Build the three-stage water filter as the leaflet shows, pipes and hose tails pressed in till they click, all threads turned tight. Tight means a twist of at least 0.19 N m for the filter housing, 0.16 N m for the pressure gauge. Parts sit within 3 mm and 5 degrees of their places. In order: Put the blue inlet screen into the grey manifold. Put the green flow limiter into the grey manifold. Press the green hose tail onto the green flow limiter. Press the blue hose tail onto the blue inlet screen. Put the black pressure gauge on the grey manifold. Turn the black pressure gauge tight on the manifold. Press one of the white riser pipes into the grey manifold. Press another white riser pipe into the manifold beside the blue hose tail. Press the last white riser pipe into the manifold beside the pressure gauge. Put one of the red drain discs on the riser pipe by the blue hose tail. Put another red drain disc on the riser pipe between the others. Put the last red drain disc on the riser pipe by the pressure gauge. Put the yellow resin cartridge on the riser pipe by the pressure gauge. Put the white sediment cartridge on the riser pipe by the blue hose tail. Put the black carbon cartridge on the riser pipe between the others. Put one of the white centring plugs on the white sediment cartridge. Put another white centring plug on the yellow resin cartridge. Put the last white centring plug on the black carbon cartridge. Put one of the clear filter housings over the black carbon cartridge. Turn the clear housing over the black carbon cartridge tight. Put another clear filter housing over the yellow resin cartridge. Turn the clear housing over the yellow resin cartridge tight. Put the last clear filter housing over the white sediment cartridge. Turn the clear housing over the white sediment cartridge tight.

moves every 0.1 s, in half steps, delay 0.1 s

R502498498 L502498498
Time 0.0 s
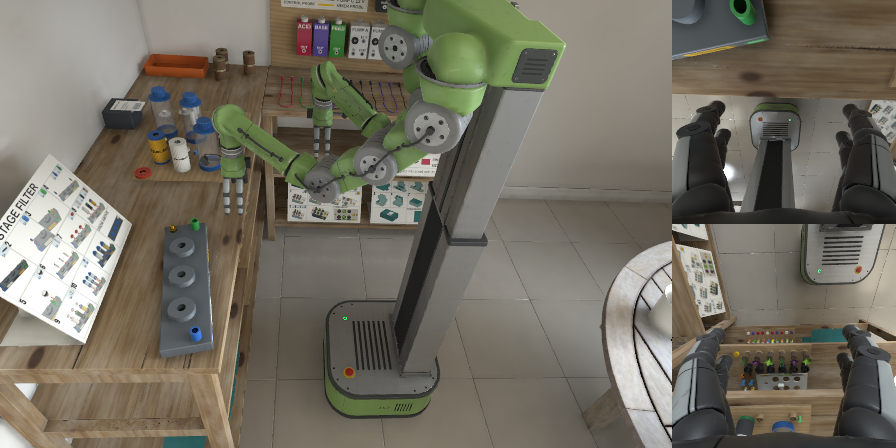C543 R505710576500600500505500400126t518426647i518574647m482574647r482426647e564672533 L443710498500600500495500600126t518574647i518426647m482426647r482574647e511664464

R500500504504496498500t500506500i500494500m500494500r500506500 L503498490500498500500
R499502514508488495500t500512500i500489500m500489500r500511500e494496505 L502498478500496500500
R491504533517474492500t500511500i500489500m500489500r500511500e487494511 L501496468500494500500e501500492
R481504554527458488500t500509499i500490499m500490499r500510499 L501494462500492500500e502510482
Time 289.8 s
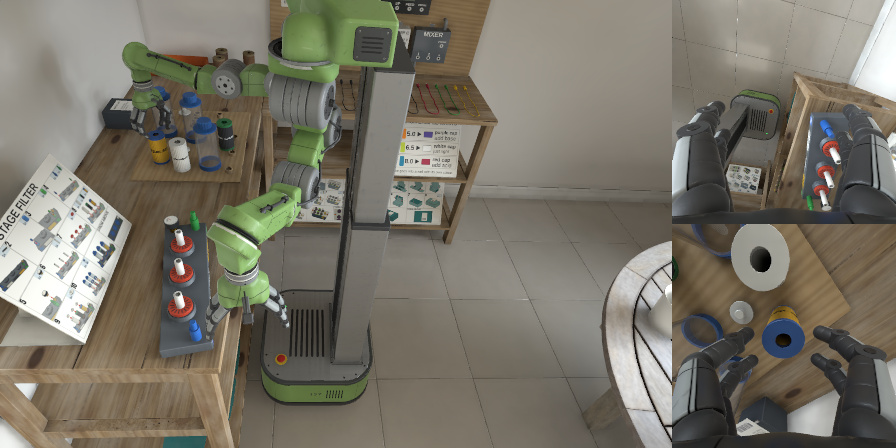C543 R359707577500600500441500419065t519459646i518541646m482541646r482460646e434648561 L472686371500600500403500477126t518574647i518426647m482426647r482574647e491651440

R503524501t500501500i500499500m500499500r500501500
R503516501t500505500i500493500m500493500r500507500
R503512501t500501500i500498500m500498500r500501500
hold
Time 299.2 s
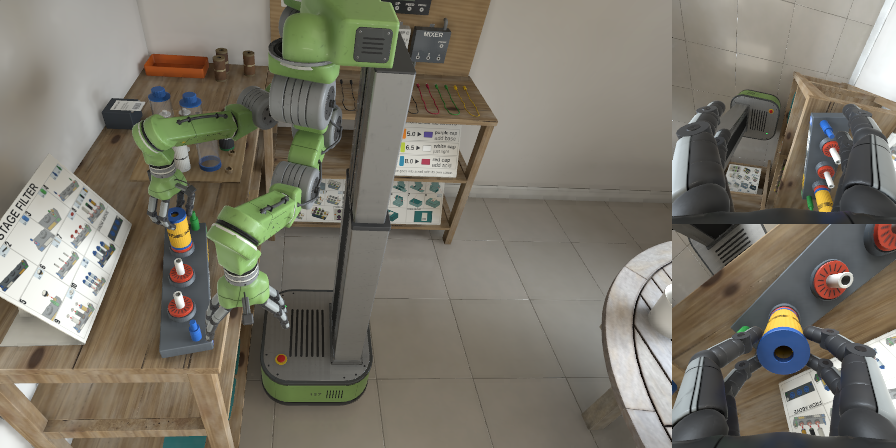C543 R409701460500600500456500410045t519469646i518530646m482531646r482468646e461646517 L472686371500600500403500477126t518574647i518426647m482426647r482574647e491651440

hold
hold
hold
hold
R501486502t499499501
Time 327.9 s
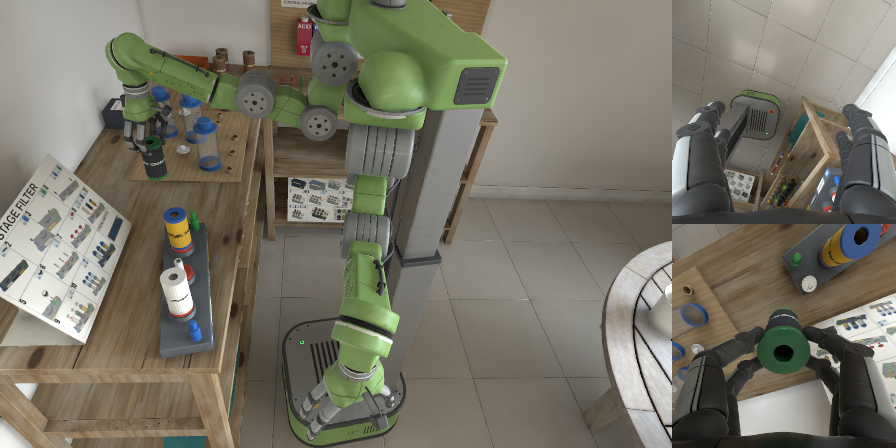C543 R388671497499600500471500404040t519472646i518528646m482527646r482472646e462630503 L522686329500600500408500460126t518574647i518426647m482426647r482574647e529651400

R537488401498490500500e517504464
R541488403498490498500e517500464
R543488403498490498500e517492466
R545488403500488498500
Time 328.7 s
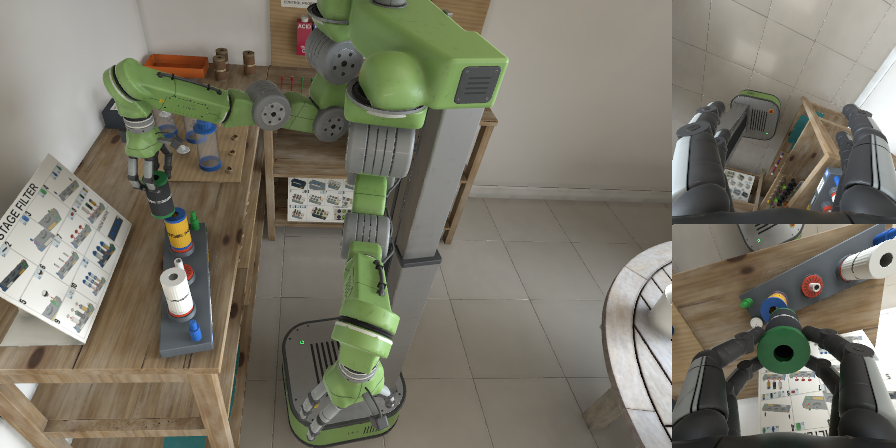C543 R406667453499600500486500401040t519472646i518528646m482527646r482472646e471629487 L522686329500600500408500460126t518574647i518426647m482426647r482574647e529651400

R540538425498488498500
R532552441498490498500m501483496
R521554465498494500500
R512550486
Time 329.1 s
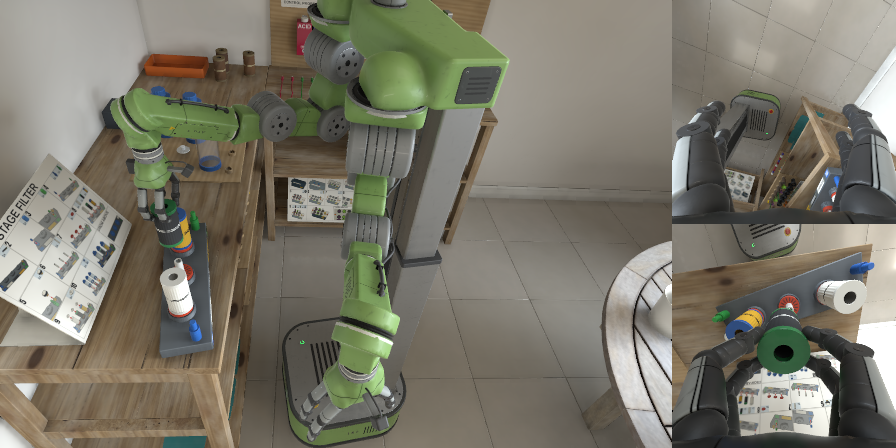C543 R414675436500600500496500400040t519472646i518528646m482527646r482472646e474633481 L522686329500600500408500460126t518574647i518426647m482426647r482574647e529651400

R506536498500498500500
R504524502
R502514502
R502508502
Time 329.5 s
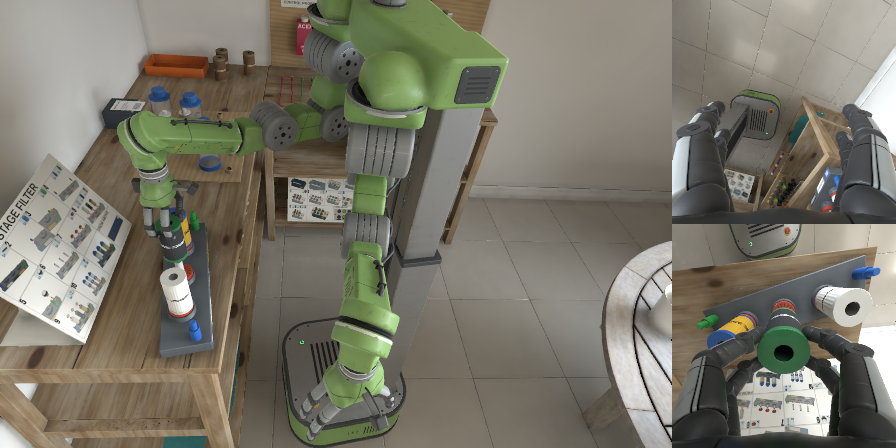C543 R416684434500600500497500400040t519472646i518528646m482527646r482472646e475639480 L522686329500600500408500460126t518574647i518426647m482426647r482574647e529651400

R502502502
R502502502
R502502504
hold
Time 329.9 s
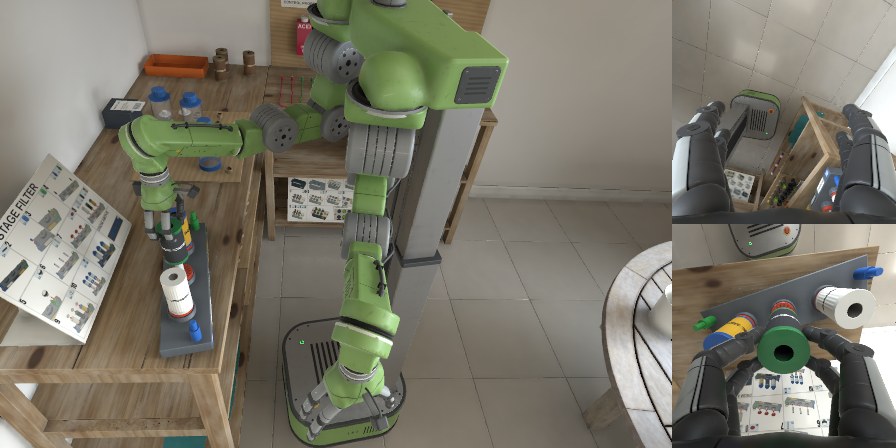C543 R416686433500600500497500400040t519472646i518528646m482527646r482472646e475640480 L522686329500600500408500460126t518574647i518426647m482426647r482574647e529651400

R502500504
hold
hold
hold
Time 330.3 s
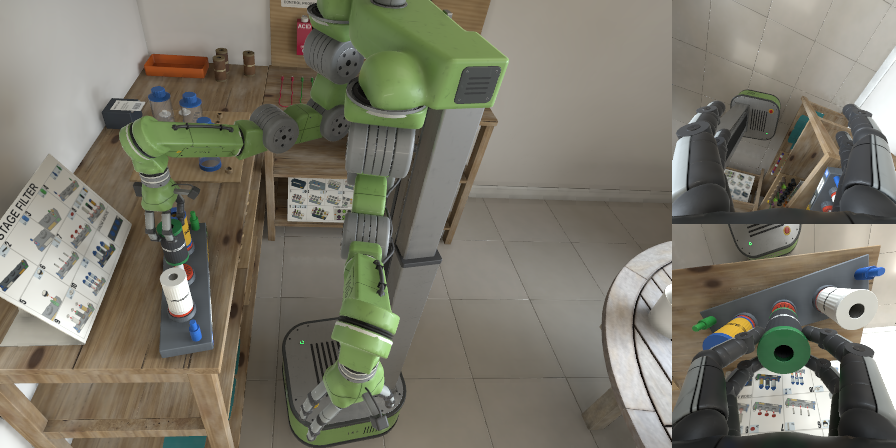C543 R416686434500600500497500400040t519472646i518528646m482527646r482472646e475640480 L522686329500600500408500460126t518574647i518426647m482426647r482574647e529651400

hold
hold
hold
R500500506
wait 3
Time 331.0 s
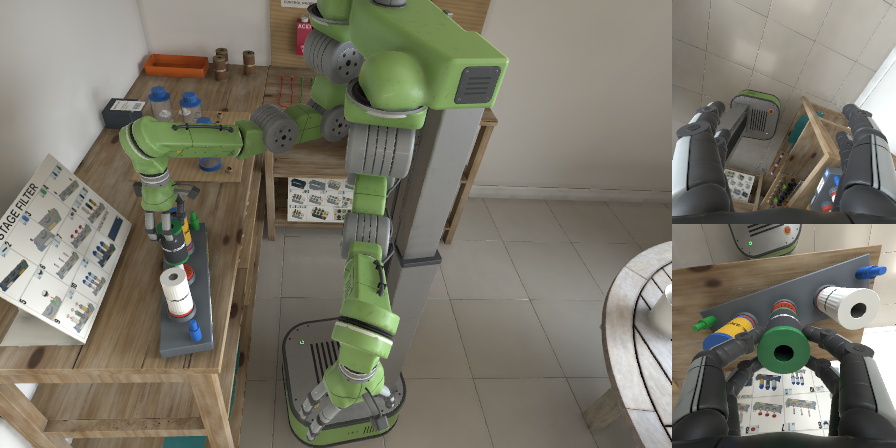C543 R416686434500600500497500400040t519472646i518528646m482527646r482472646e475640481 L522686329500600500408500460126t518574647i518426647m482426647r482574647e529651400

R502506502
R502514502
R504516504
R502512504
R502510502
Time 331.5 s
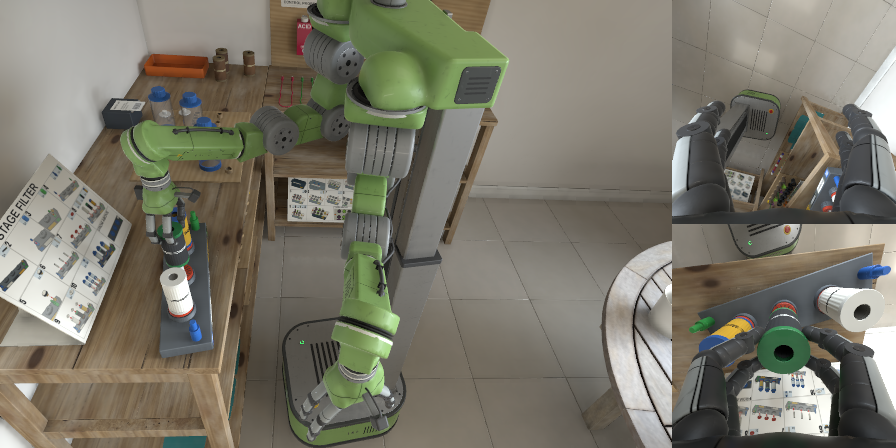C543 R416689434500600500497500400040t519472646i518528646m482527646r482472646e475642481 L522686329500600500408500460126t518574647i518426647m482426647r482574647e529651400

R502506502
R502502504
hold
hold
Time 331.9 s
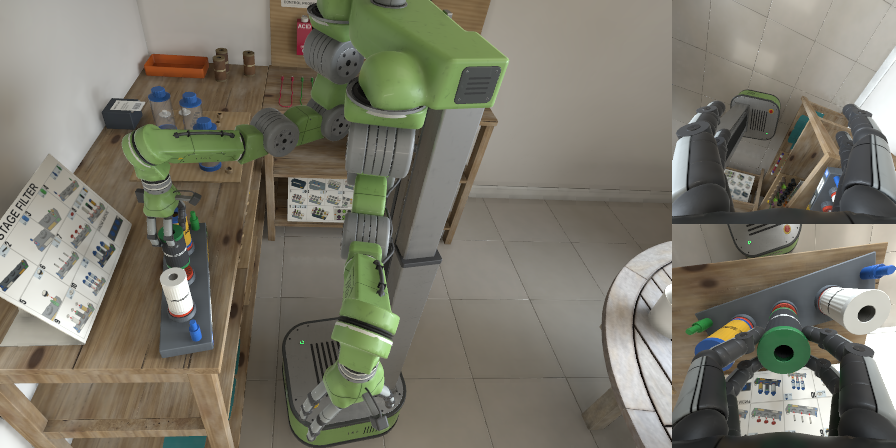C543 R416691434500600500497500400040t519472646i518528646m482528646r482472646e475643481 L522686329500600500408500460126t518574647i518426647m482426647r482574647e529651400

R502506502e500514500
R502516502e500520500
R502528502e502520502
R502532502e504518504
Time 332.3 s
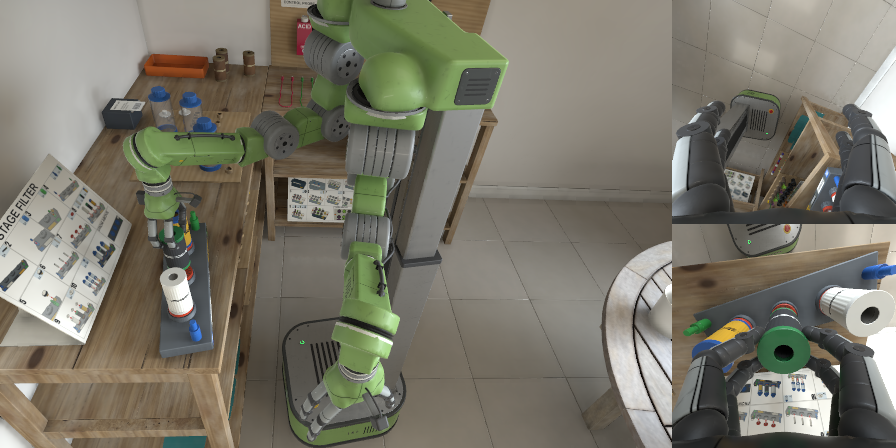C543 R416693434500600500497500400040t519472646i518528646m482528646r482472646e475645481 L522686329500600500408500460126t518574647i518426647m482426647r482574647e529651400

R502528504
R502520504
R502512502
R502508504
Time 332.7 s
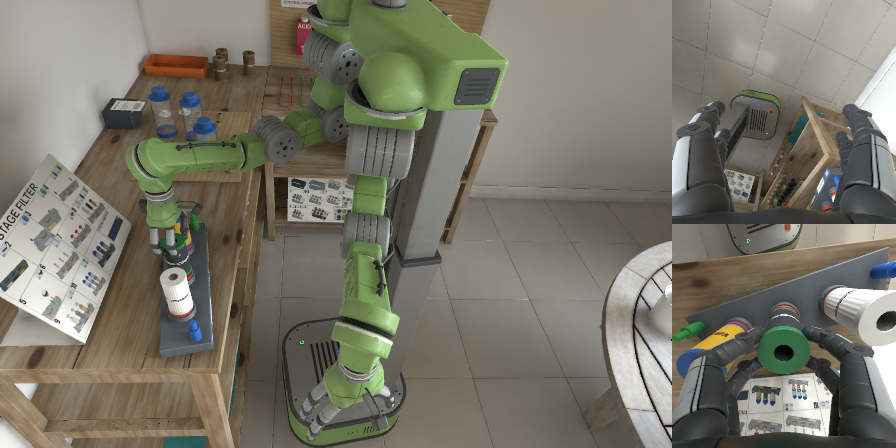C543 R416700434500600500497500400040t519472646i518528646m482528646r482472646e476649481 L522686329500600500408500460126t518574647i518426647m482426647r482574647e529651400

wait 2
R502498502
Rt499511497i501482494m501483495r501519495
Rt499508498i501486496m501487497r501514497
Rt500503499i500495499m500496499r500505499
Rt501500500i500501500m500501500r500499500
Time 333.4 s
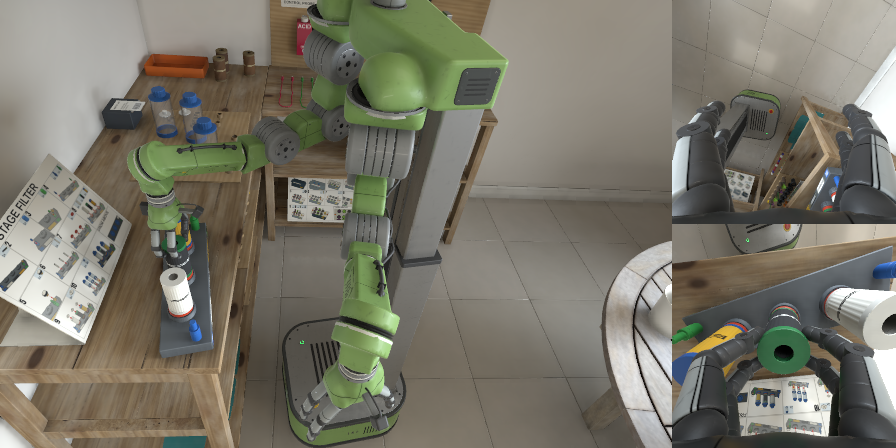C543 R416701434500600500497500400040t518472646i518528646m482528646r482471646e476649481 L522686329500600500408500460126t518574647i518426647m482426647r482574647e529651400

Rt500499500i500501500m500501500
Rt500498500i500502500m500502500r500499500
Rt500498500i500502500m500502500r500498500
Rt500495500i500506500m500506500r500495500
Rr500494500
Rr500496500
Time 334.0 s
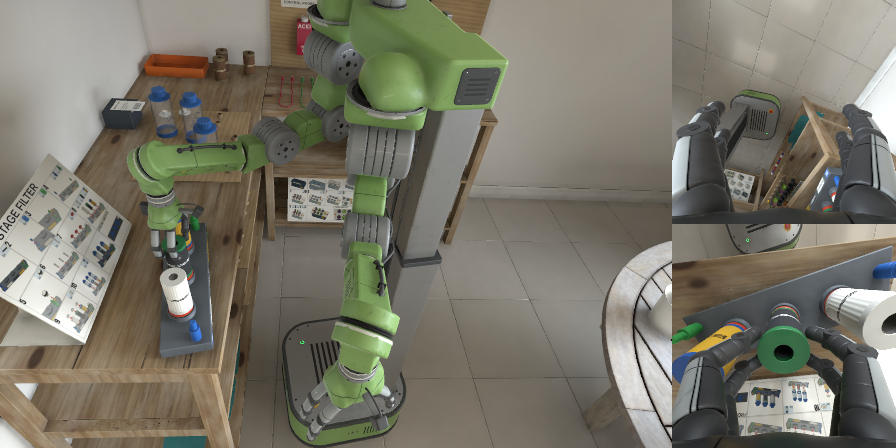C543 R416700434500600500497500400052t519466646i518534646m482534646r482466646e476649481 L522686329500600500408500460126t518574647i518426647m482426647r482574647e529651400

hold
Rt500499500
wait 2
R502486502
R500472504498502500500t500502501i500498501m500498501r500502501
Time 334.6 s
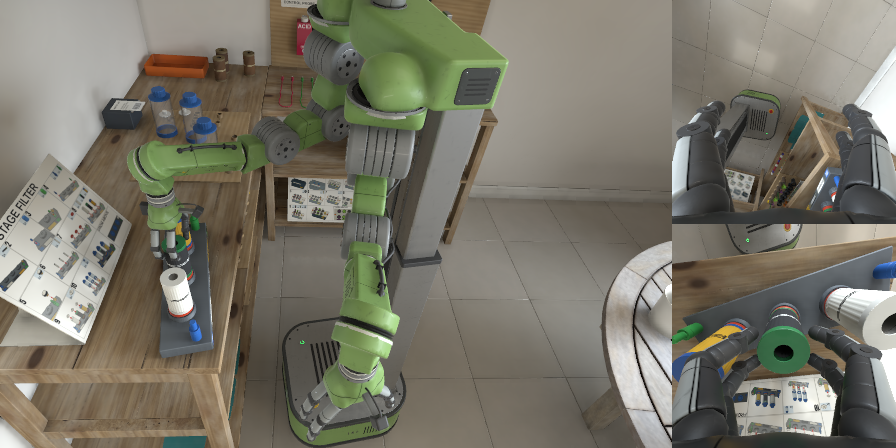C543 R416700434500600500497500400055t519464646i518535646m482535646r482464646e476649481 L522686329500600500408500460126t518574647i518426647m482426647r482574647e529651400

R498466514500508500500t500508501i500492501m500492501r500508501
R493464528502516500500t500512500i500489500m500488500r500512500
R484470554504534500500t499502499i500497499m500497499r500503499
R474478579504550502500t499507498i500489497m500490497r500511497
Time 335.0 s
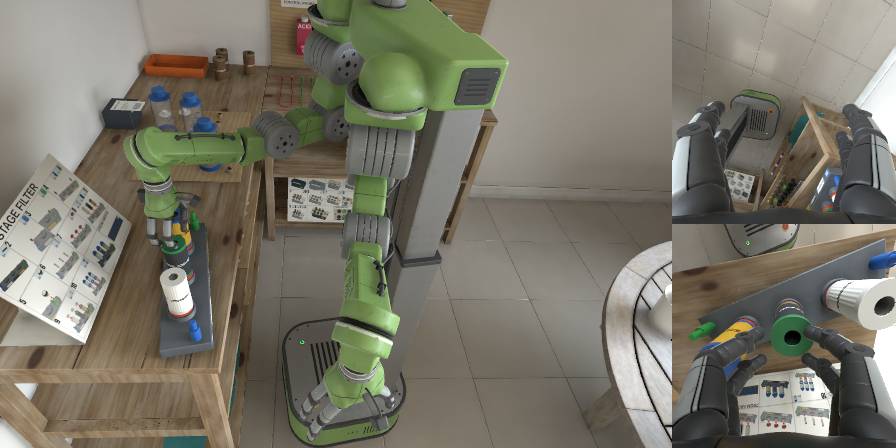C543 R414693438500600501488501401039t519473647i518528647m482527647r482472647e476645482 L522686329500600500408500460126t518574647i518426647m482426647r482574647e529651400

R469484595506562502500t500503500i500496500m500496500r500504500
R467488601506566502500t500504500i500496500m500495500r500505500
R467492603506568502500t500508499i500490498m500489498r500511498
R467496603506568504500t500501500i500499500m500499500r500501500e489506530
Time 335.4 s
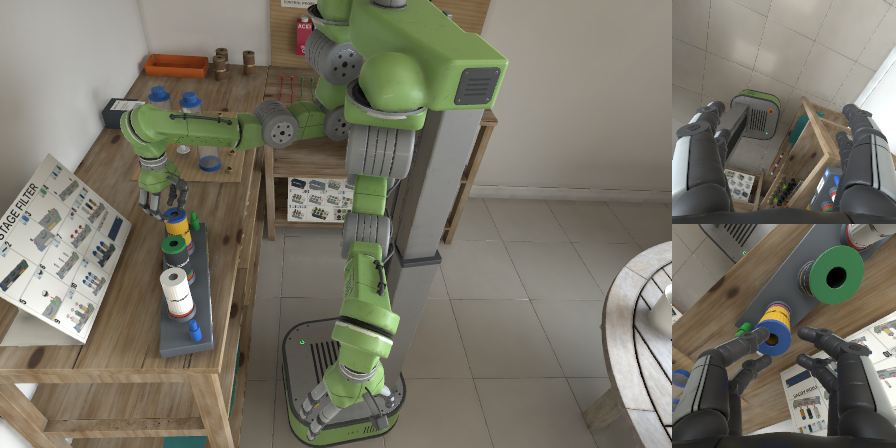C543 R407690459500600504444503417030t518477646i518523646m482522646r482478646e475642489 L522686329500600500408500460126t518574647i518426647m482426647r482574647e529651400

R467500601504568506500t500505499i500493499m500493498r500507498e489512530
R467502603504568506500t500496501i500505502m500506502r500494502e489506530
R469504603504570508500t500497501
R469508603504570508500
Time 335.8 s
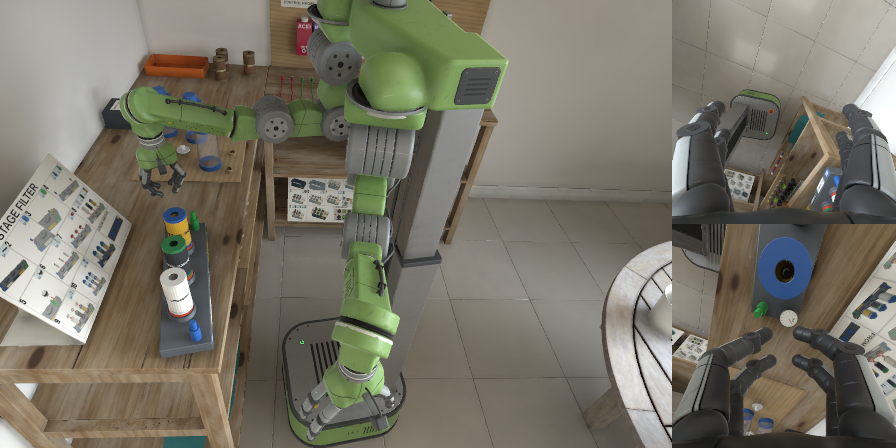C543 R398690483499600508407502463027t518478646i518521646m482520646r482480646e472643498 L522686329500600500408500460126t518574647i518426647m482426647r482574647e529651400

R469512603504570508500
R469514601504570510500
R471516601502572512500
R473520601502572512500
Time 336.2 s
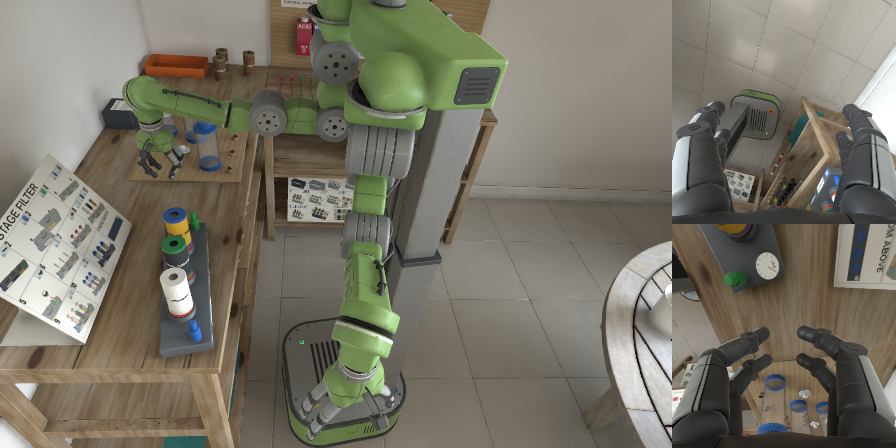C543 R391693503498599510401497510030t518477646i518523646m482523647r482477647e469642503 L522686329500600500408500460126t518574647i518426647m482426647r482574647e529651400

R473522601504574514500
R473522599504574514500
R475524599504574516500
R477526599505572518500e485516530
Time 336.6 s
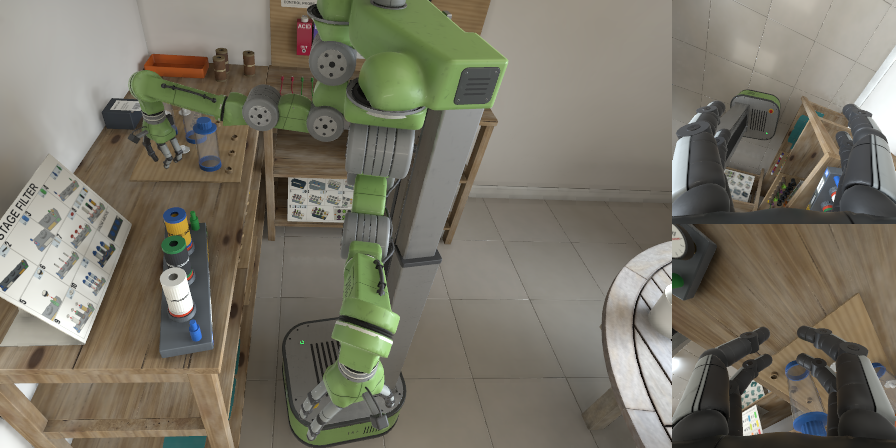C543 R384699528496599514427487567030t518477646i518523646m482523647r482477647e464643512 L522686329500600500408500460126t518574647i518426647m482426647r482574647e529651400

R479530599505572520500
R479528599505574522500
R483528597505572524500
R485530596505572526500
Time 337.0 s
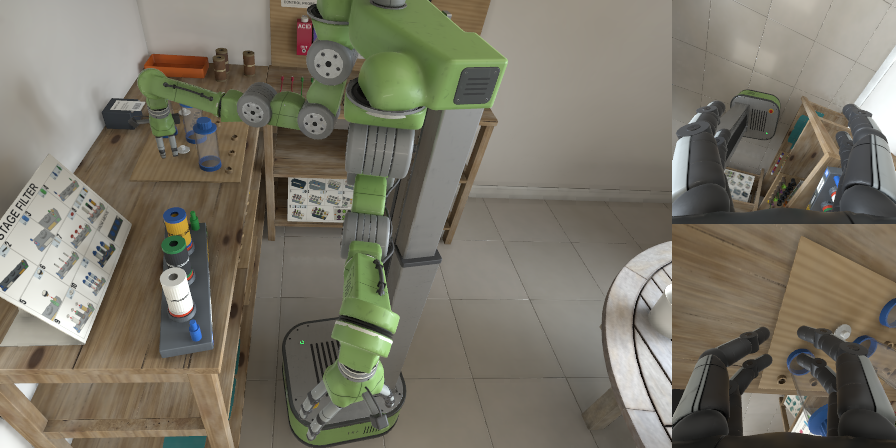C543 R379705547492598519469479593030t518477646i518523646m482523647r482477647e461645517 L522686329500600500408500460126t518574647i518426647m482426647r482574647e529651400

R485530598503572528500
R487530598501570530500
R489530598499568532500
R491530598499568532500
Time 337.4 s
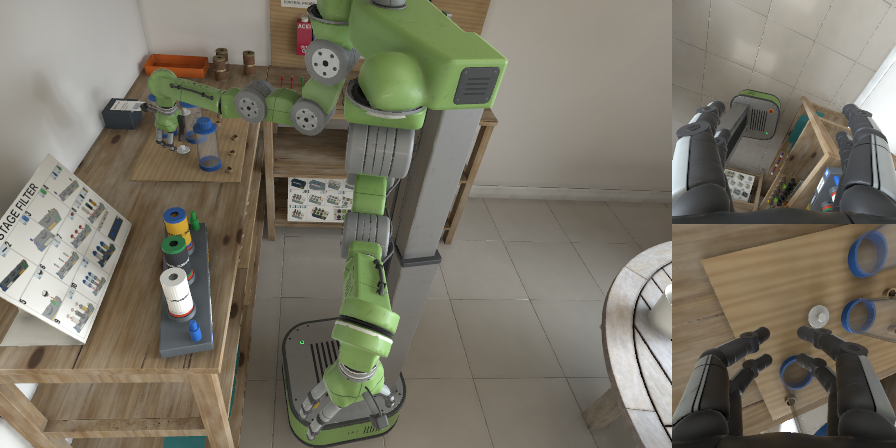C543 R376712569485595526526479594030t518477646i518523646m482523647r482477647e458646525 L522686329500600500408500460126t518574647i518426647m482426647r482574647e529651400

R491530592497564532500
R492530584497556530500
R494526568497544526500
R497522550499534520500
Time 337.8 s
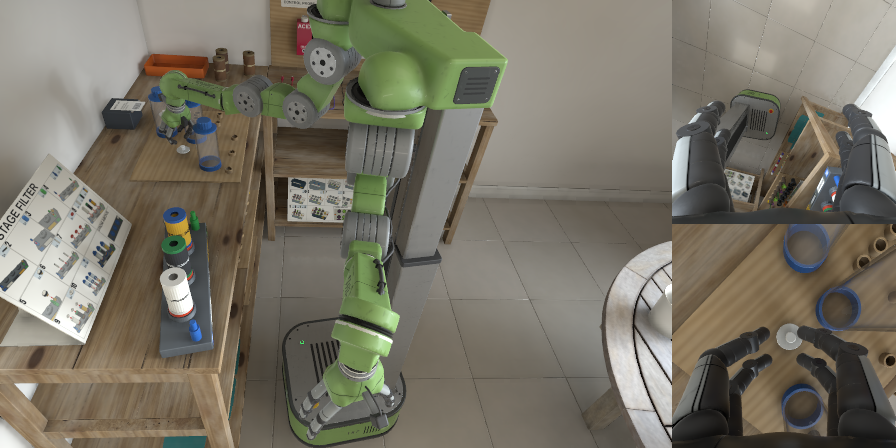C543 R373718589478592531569492572030t518477646i518523646m482523647r482477647e456647534 L522686329500600500408500460126t518574647i518426647m482426647r482574647e529651400

R499516528500520514500
R498510512500510508500
R500506502
hold
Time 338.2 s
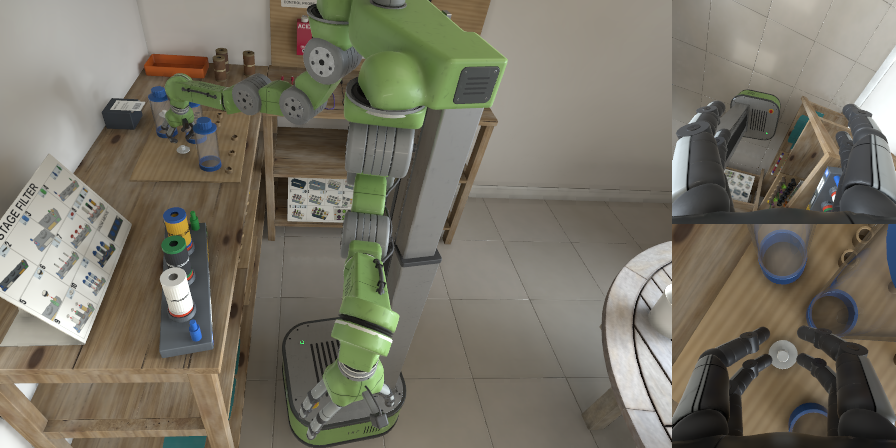C543 R373722595475591533579499562030t518477646i518523646m482523647r482477647e455647538 L522686329500600500408500460126t518574647i518426647m482426647r482574647e529651400

R502500498
hold
hold
hold
R502498500
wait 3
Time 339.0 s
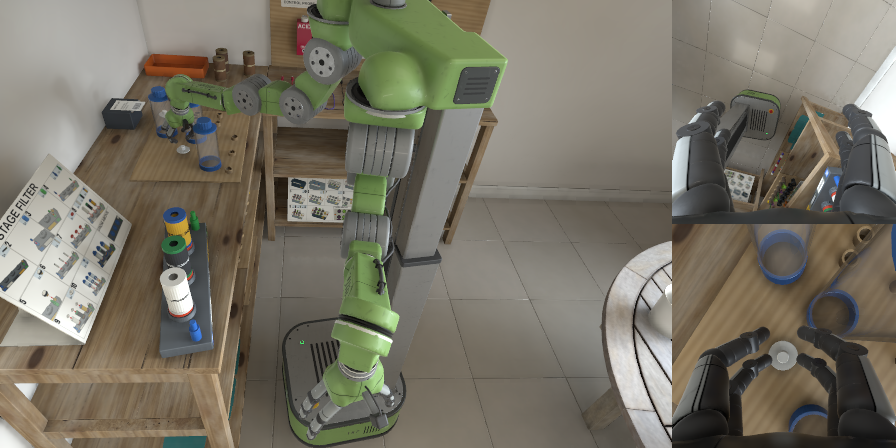C543 R373722595474591533578499562030t518477646i518523646m482523647r482477647e455648538 L522686329500600500408500460126t518574647i518426647m482426647r482574647e529651400

hold
R502498498
R502498496
R502498496
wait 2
R502508496
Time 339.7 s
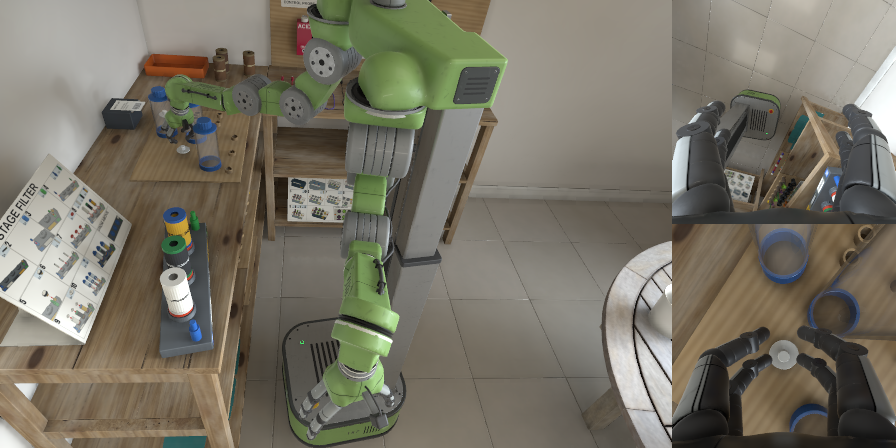C543 R373722595474591533578499562030t518477647i518523646m482523647r482477647e455648538 L522686329500600500408500460126t518574647i518426647m482426647r482574647e529651400

R502520496
R504526496
R502524498t500502500i500498500m500498500r500502500
R502520500t500504499i500495498m500494498r500506498
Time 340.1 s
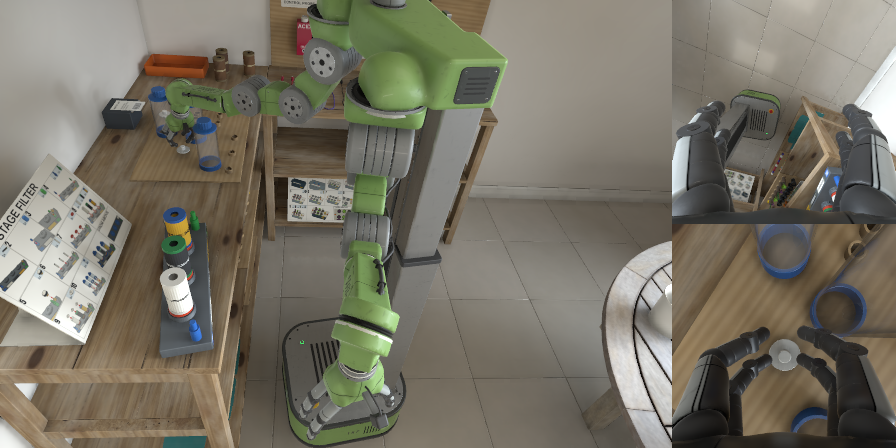C543 R373727594475591533578499562030t518477646i518523646m482523647r482477647e454649538 L522686329500600500408500460126t518574647i518426647m482426647r482574647e529651400

R502514500t500501500i500498500m500498500r500502500
hold
Rm500502501r500498501
hold
